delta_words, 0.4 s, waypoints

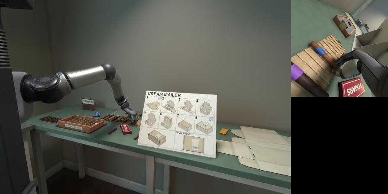R -87 393 1017, 0 100 0, 93 0 -37, 12, tips 12 27 105, 20 51 105, 5 52 105, -8 34 55. Base. Camera 411, 0 20 98, 100 -1 0

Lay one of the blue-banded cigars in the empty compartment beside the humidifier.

R up 4 tipaway 0 close 12t501507498i499496499m500496499r500500496 B500500500
